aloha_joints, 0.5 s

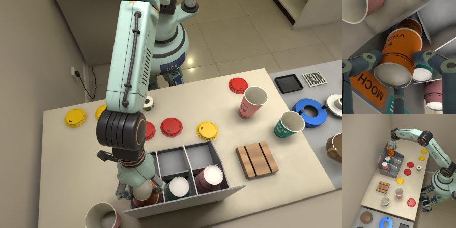R joints 42 38 71 12 52 -143, 501 -424 209, 23 -9 -97, -9 99 -11, 57, tips 0 -38 146, 29 16 146, -33 19 146. Torso joints 280. Base. Camera 637 -426 823, -39 28 -88, 58 82 0
[0.729, 0.670, 1.247, 0.214, 0.901, -2.502, 0.40, 0.000, -0.038, 0.146, 0.029, 0.016, 0.146, -0.033, 0.019, 0.146, 0.280, 0.000, 0.000, 0.000]

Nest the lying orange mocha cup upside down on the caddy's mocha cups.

[0.719, 0.747, 1.304, 0.234, 0.768, -2.529, 0.30, 0.000, -0.033, 0.145, 0.027, 0.015, 0.146, -0.029, 0.015, 0.145, 0.280, 0.000, 0.000, 0.000]
